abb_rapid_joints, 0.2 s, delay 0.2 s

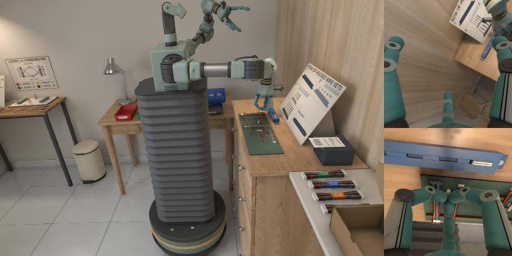R joints 92 18 -103 90 -114 93 -22, 504 -50 996, -4 0 -100, -41 -91 2, 3, tips 0 -10 133, 7 6 133, -6 5 133. L joints 103 65 -37 130 -119 109 -98, 408 248 1430, 77 -40 -49, -56 -79 -25, 142, tips 0 82 147, 71 -41 147, -71 -41 147. Torso joints 466. Base. Camera 228 -1411 1588, -9 89 -45, 99 5 -9
T_ROB_R: MoveAbsJ [91.6,17.9,-103.0,90.4,-114.4,93.2,-21.9], vmax, fine, tool0;
T_ROB_R: g_MoveTo 2.8;
T_ROB_R: Set_thumb [0.0,-10.5,132.6];
T_ROB_R: Set_index [7.3,5.6,133.1];
T_ROB_R: Set_middle [-6.4,5.5,133.1];
T_ROB_L: MoveAbsJ [103.3,65.2,-37.5,130.0,-118.5,108.6,-98.2], vmax, fine, tool0;
T_ROB_L: g_MoveTo 142.1;
T_ROB_L: Set_thumb [0.0,82.0,146.6];
T_ROB_L: Set_index [71.1,-41.1,146.5];
T_ROB_L: Set_middle [-71.1,-41.0,146.5];
Set_torso [466.0];
Set_base [0.0,0.0,0.0];

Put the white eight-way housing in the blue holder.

T_ROB_R: MoveAbsJ [88.7,6.2,-98.7,74.0,-116.6,98.5,13.6], vmax, fine, tool0;
T_ROB_R: g_MoveTo 0.0;
T_ROB_R: Set_thumb [0.0,-6.8,130.8];
T_ROB_R: Set_index [2.4,1.5,129.1];
T_ROB_R: Set_middle [-2.4,1.4,129.1];
T_ROB_L: MoveAbsJ [103.4,65.1,-37.5,130.1,-118.5,108.7,-98.2], vmax, fine, tool0;
